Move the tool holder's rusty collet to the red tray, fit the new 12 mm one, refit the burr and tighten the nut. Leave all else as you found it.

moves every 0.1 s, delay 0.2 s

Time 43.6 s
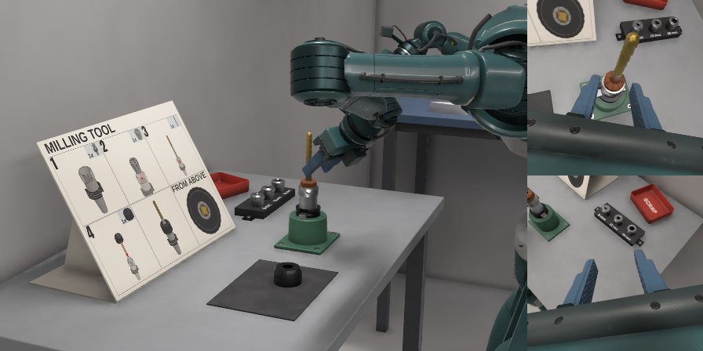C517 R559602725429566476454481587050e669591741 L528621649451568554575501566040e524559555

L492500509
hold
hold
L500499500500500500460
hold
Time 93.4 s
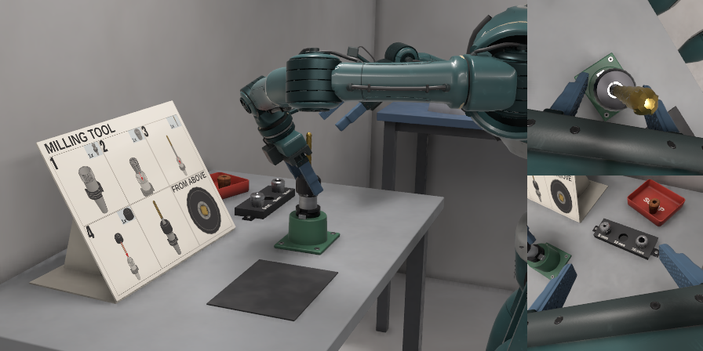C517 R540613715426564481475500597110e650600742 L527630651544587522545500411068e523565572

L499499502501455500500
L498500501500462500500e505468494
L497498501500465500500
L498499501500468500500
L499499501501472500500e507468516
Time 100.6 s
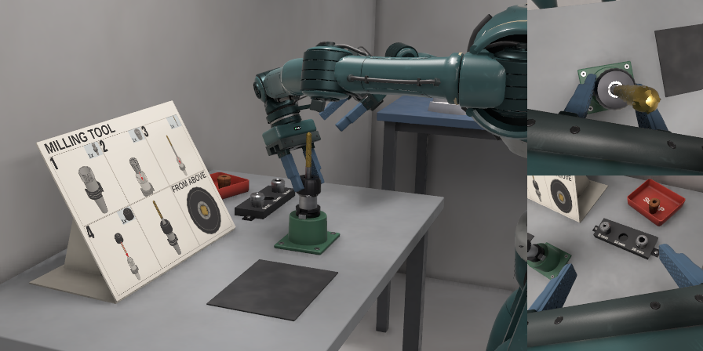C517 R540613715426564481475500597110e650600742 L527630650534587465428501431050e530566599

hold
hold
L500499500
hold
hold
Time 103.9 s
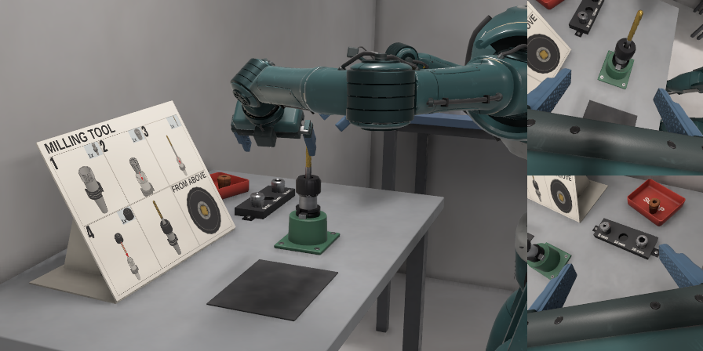C517 R540613715426565481475500597110e650600742 L511602619520567572596500473110e541560517

done
